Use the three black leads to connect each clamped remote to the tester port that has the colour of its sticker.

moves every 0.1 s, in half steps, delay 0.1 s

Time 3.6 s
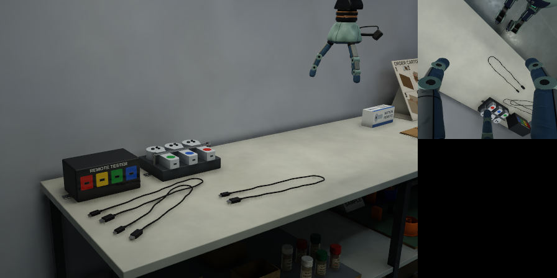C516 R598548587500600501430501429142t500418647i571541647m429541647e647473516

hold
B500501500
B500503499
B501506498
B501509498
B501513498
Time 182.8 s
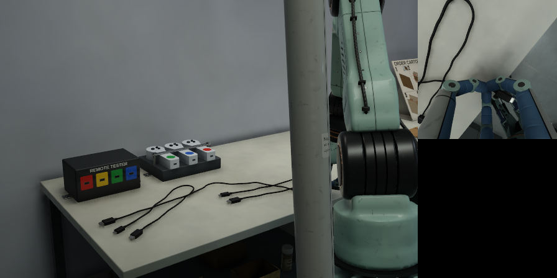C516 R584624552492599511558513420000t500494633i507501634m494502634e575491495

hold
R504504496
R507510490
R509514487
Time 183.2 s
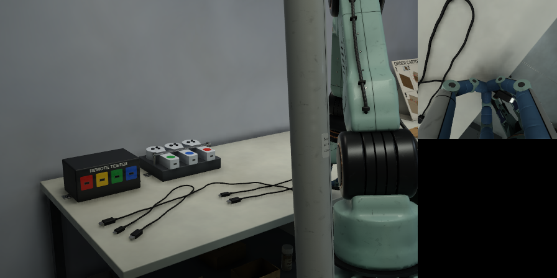C516 R584624551492599511558513420000t500494633i507501634m494502634e575492495

R512518486
R510520489
R504516496
R501508498
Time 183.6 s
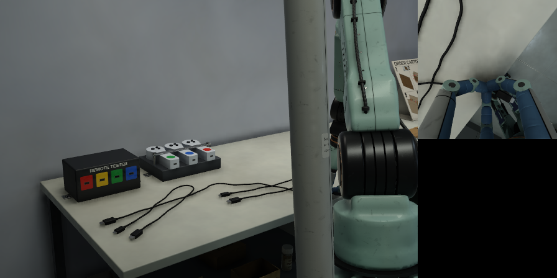C516 R586628549492599511558513420000t500494633i507501634m494502634e576493497

hold
hold
R500502500
hold
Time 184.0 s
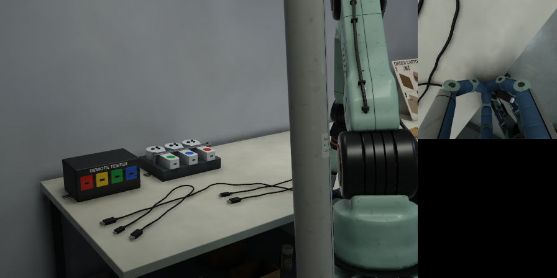C516 R587629549492599511558513420000t500494633i507501634m494502634e577493497

R500504500
hold
R500504500
R500504500
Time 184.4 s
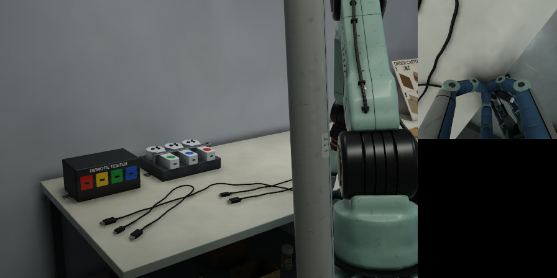C516 R587629549492599511558513420000t500494633i507501634m494502634e577494498

R500504500
R500504500
R500500500
hold
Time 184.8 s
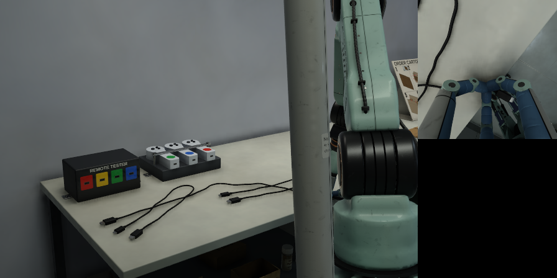C516 R587630549492599511558513420000t500494633i507501634m494502634e577494498

hold
hold
hold
hold
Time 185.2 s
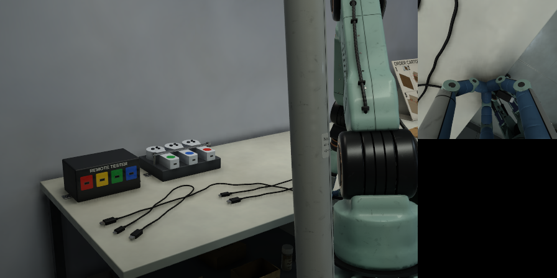C516 R587630549492599511558513420000t500494633i507501634m494502634e577494498

Ri469485461m530484461
Rt500516484i476489473m523488473
R500500500502500501500t500500495i493499491m506498491
Rt500488499i508507498m492507498
Rt500486501i510509500m489508500
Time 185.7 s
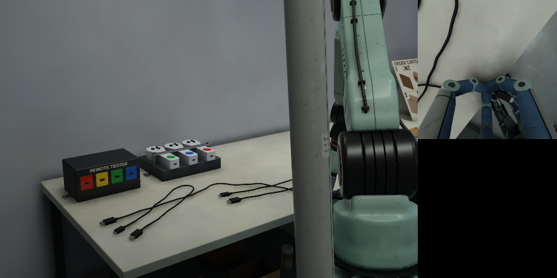C516 R587630549492599511558514420000t500494632i507501633m493502633e577494498

Rt500486503i511509502m488509502
Rt500495502i506504502m494504502
Rt500500501i501501500m496502501
Rt500502500m498501502
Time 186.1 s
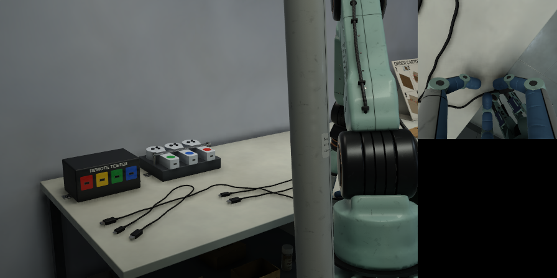C516 R587629549492599512558514420024t500479633i517510633m484509632e577494498

hold
hold
hold
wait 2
Rt500505500i496497500m503498501
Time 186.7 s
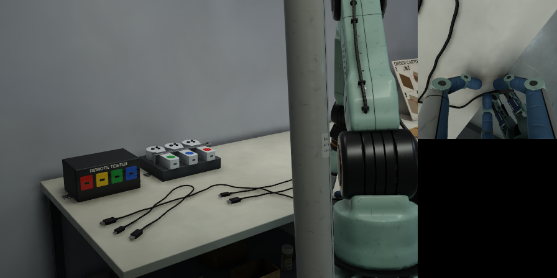C516 R587629549492599511558514420022t500481633i517510632m484509632e577494498

hold
Rt500505500m504498501
Rt500504499i496498500m504498500
Rt500504499i496498500m504498500
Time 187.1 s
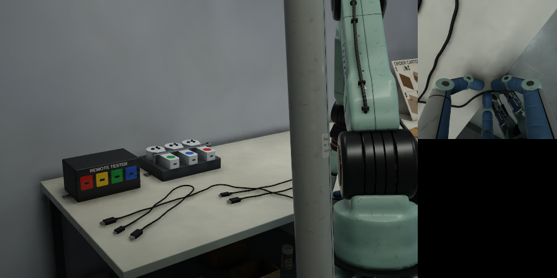C516 R587629548492599511558514420014t500486633i513507632m486508632e577494498

Rt500504500i496498500m504498500
Rt500504500i496498500m503498500
Rt500504500i496498500m503498500
Rt500504500i496498500m503498501
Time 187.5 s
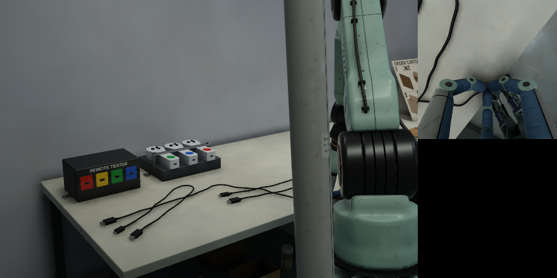C516 R587630549492599511558514420004t500490632i509505632m491505632e577494498

Rt500504500i496497500m503498501
Rt500505500i495497500m504498501
R500502500t500506499m504497500
Rt500507498i494496498m505497499
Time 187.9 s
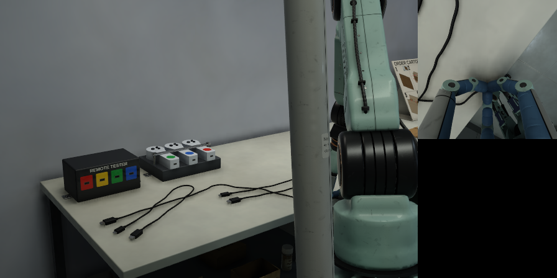C516 R587629548492599512558514420000t500493634i506504634m493504633e577494498

Rt500506498m506496499
Rt500505496i493496495m505497496
Rt500514489i483490484m515491486
Rt500522479i473484469m525485472
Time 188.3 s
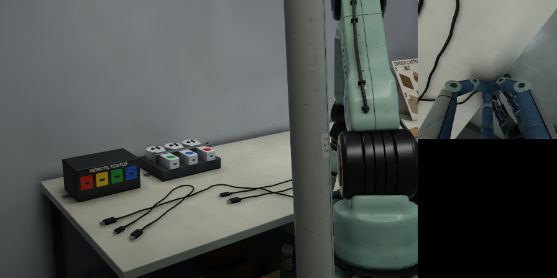C516 R587629548492599512558514420000t500494635i506504636m494504634e577493497

Rt500527473i469481457m530482461
hold
Rm530483462
Rt500525474
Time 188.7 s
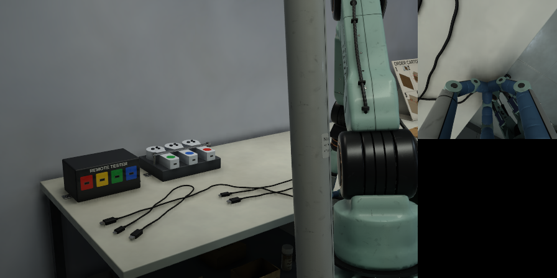C516 R587629548492599512558514420000t500496634i506504635m494503633e577494498

hold
hold
R499498502
R499494502
R500490500
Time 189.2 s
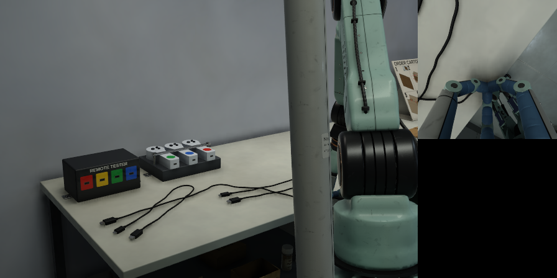C516 R587629549492599511558514420000t500496634i506504635m494503633e577493497

R500486500
R500484500
R500484500
R500486500
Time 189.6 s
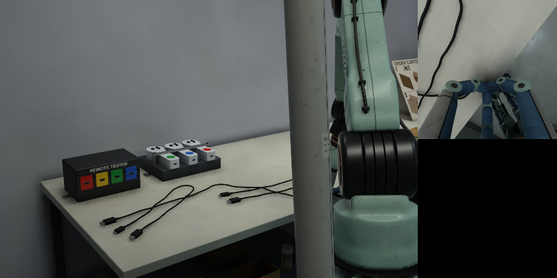C516 R587626549492599512558514420000t500496634i506504635m494503633e576492496

R500490500
hold
R500498500
hold
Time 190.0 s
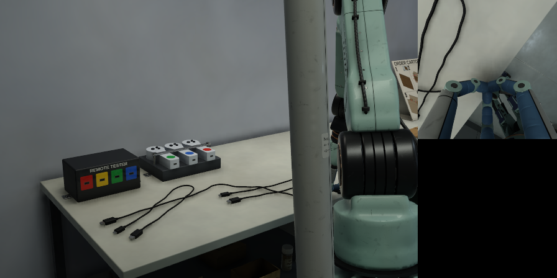C516 R587624549492599512558514420000t500496634i506504635m494503633e576491494

hold
hold
R499500488497500501500
R499500475495500502500
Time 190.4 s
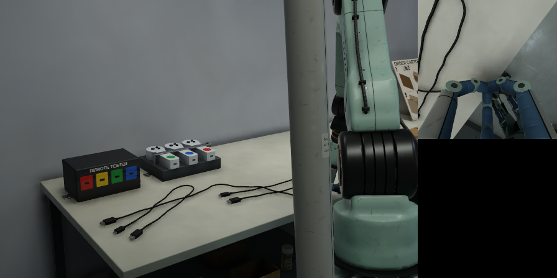C516 R587624549492599512558514420000t500496634i506504635m494503633e576491494

R497500470495498502500
R495498466493498501500
R489498461493498501500
R484498456493498501500
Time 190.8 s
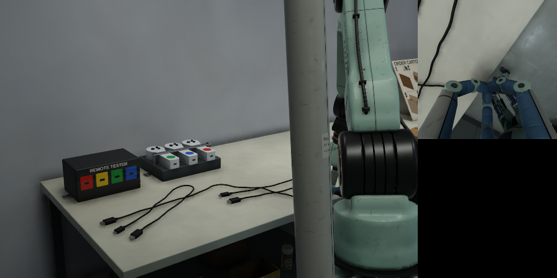C516 R586624542491599507559511420000t500496634i506504635m494503633e576489492

R481498454490498502500
R475498452489498504500
R471498452489496504500
R464498451487496503500
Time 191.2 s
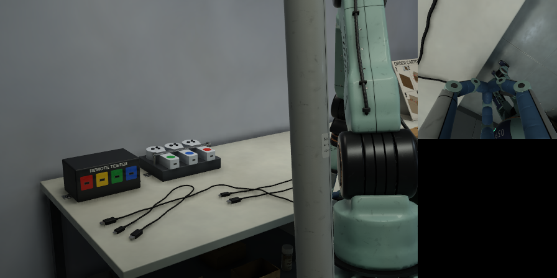C516 R582623532489599501560507420000t500496634i506504635m494503633e574487489

R458498454487496503500
R455500457487498503500
R449500459487498503500
R445500463489496504500
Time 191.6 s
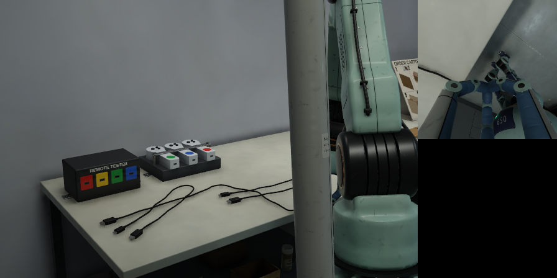C516 R573623521488599492562501421000t500496634i506504635m494503633e570485486

R440500468490496502500
R438500471492498503500
R437500475
R437500477
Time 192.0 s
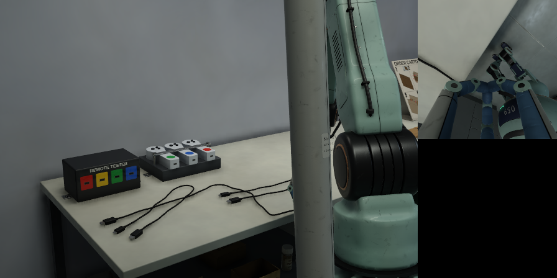C516 R560623514487598485564497423000t500496634i506504635m494503633e564484484

R440500481
R439502483
R443502485
R447502485
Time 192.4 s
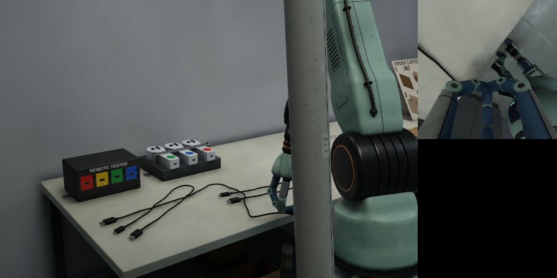C516 R546623509486598484564497423000t500496634i506504635m494503633e559483482

R452502485
R454500485
R458500486
R464502486
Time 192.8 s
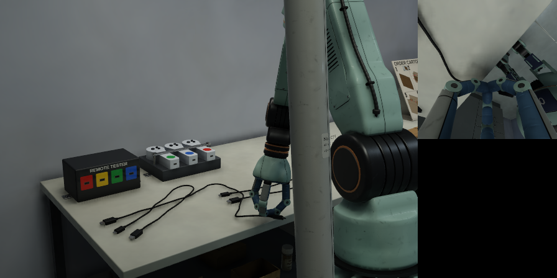C516 R535624506486598484564497423000t500496634i506504635m494503633e554484480

R470502489
R477500493498500499500
R487500495
hold
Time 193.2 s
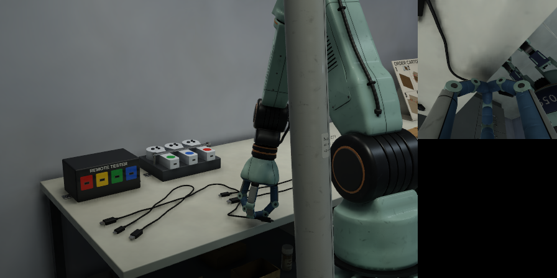C516 R528624503487598484564496423000t500496634i506504635m494503633e551484479

hold
hold
R500504500
R499508502
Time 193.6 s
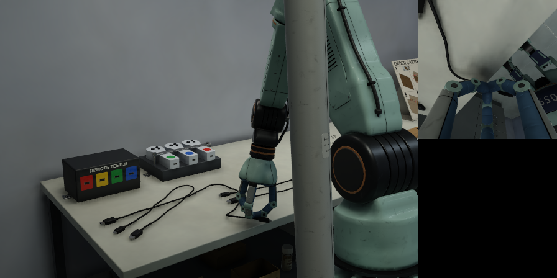C516 R528624503487598484564496423000t500496634i506504635m494503633e551484479

R498512504
R498514504
R498514504
R498512504
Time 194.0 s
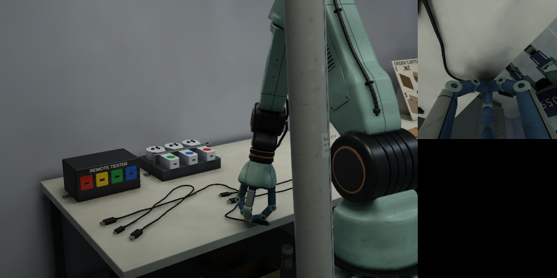C516 R528627504487598484564496423000t500496634i506504635m494503633e550485481

R498510504
R499508502
hold
hold
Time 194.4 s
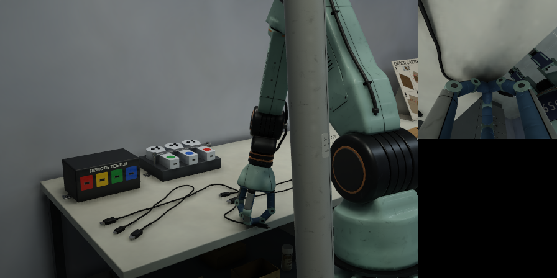C516 R527629504487598484564496423000t500496634i506504635m494503633e549487484

hold
R497498501
R496496503
R497496505
R496496507
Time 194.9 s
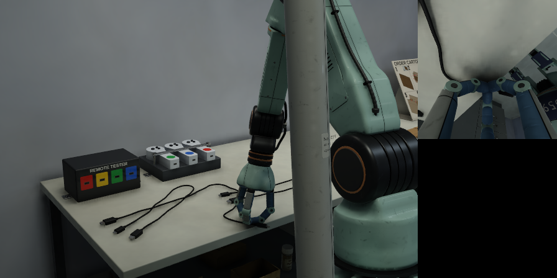C516 R527628504487598484564496423000t500496634i506504635m494503633e549487483

R494498508
R494500508
R494502508
R494502508
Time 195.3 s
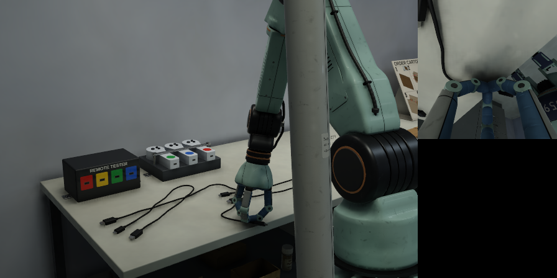C516 R526628506487598484564496423000t500496634i506504635m494503633e548487484

R497504505
hold
R500502500
R500502500
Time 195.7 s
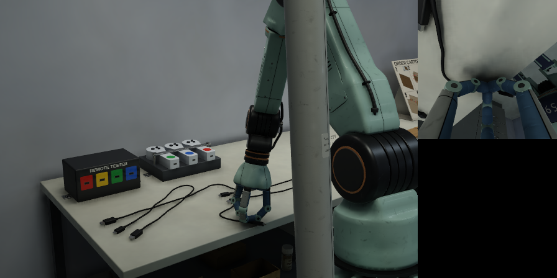C516 R525629507487598484564496423000t500496634i506504635m494503633e548488485

R500504500
hold
R500502500
R500500500
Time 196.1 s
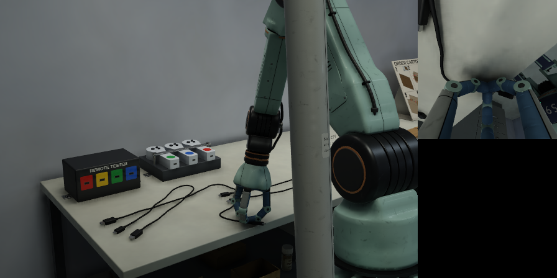C516 R525629507487598484564496423000t500496634i506504635m494503633e548488485

hold
hold
hold
hold
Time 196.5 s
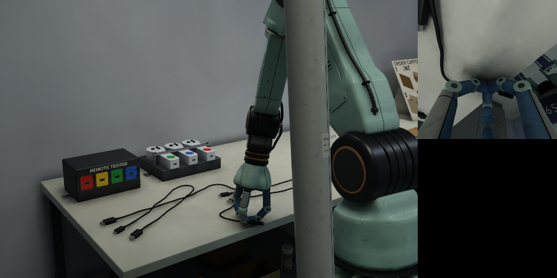C516 R525629507487598484564496423000t500496634i506504635m494503633e548488485

hold
R496500498
R496500496
R492500494
R489500495
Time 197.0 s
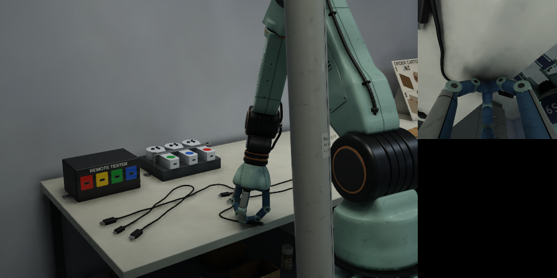C516 R524629507487598484564496423000t500496634i506504635m494503633e547488485

R486500493
R487500491
R488500492
R488500492
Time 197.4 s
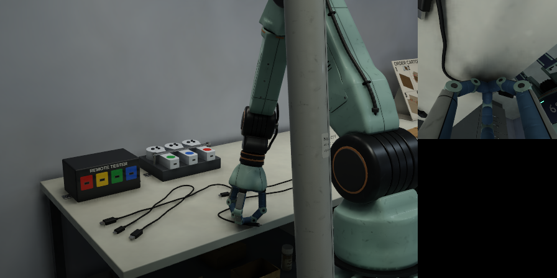C516 R522629505487598484564496423000t500496634i506504635m494503633e546488484

R492500494
R495500497
hold
hold
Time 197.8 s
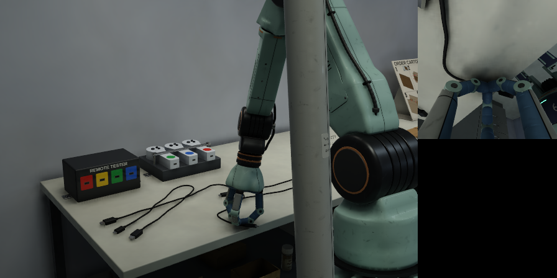C516 R520629504487598484564496423000t500496634i506504635m494503633e545488483

hold
Rt500522477i471483463m527484467
R500498500t500509488i484490481m515491483
Rt500492497i503501495m498502497
